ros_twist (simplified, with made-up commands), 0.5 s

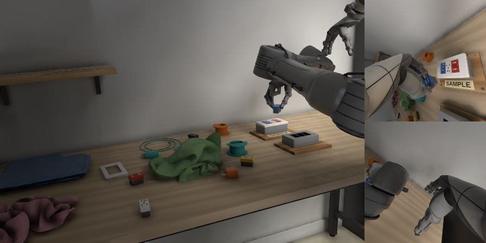R 606 -244 343, 0 0 -100, 100 0 0, 104, tips 9 -10 133, 25 112 135, 7 113 135, -11 113 131. L 677 -6 144, -23 36 -91, -82 -57 -2, 20, tips 16 -32 134, 25 -68 135, 7 -68 135, -11 -46 60. Base. Camera -336 789 427, 91 -33 -25, -36 -93 -7

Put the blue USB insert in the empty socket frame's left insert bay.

right_twist: {linear: {x: 0.000, y: 0.000, z: 0.000}, angular: {x: 0.00, y: 0.00, z: 0.00}}
right_gripper: {position: 0.104}
right_thumb: {thumb_x: 0.000, thumb_y: 0.000, thumb_z: 0.000}
right_index: {index_x: 0.000, index_y: 0.000, index_z: 0.000}
right_middle: {middle_x: 0.000, middle_y: 0.000, middle_z: 0.000}
right_ring: {ring_x: 0.000, ring_y: 0.000, ring_z: 0.000}
left_twist: {linear: {x: -0.198, y: 0.030, z: -0.026}, angular: {x: 0.01, y: 0.00, z: 1.22}}
left_gripper: {position: 0.005}
left_thumb: {thumb_x: 0.000, thumb_y: 0.000, thumb_z: 0.000}
left_index: {index_x: 0.000, index_y: 0.000, index_z: 0.000}
left_middle: {middle_x: 0.000, middle_y: 0.000, middle_z: 0.000}
left_ring: {ring_x: 0.000, ring_y: 0.000, ring_z: 0.000}
cmd_vel: {linear: {x: 0.000, y: 0.000}, angular: {z: 0.000}}
